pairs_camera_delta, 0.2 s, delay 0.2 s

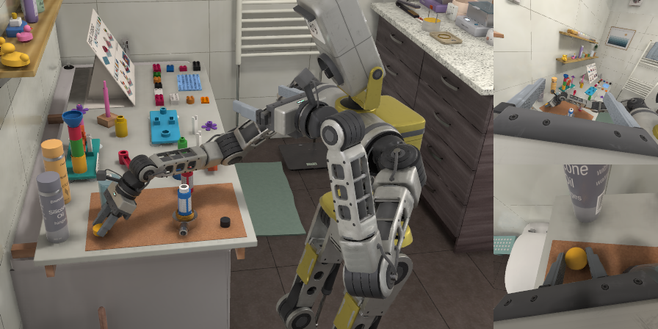R -410 175 1617, -60 79 13, -45 -47 76, 38. L 30 -130 1144, -65 -34 68, 76 -32 57, 110. Base. Camera 1015, 2 -86 -51

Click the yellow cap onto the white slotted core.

R: position x=+56 y=-56 z=-16 rotation rx=+0.0 ry=-5.9 rz=-3.6 grip=-10 | L: position x=+0 y=-1 z=+0 | base forward=+0 left=+0 turn_left=+0.0
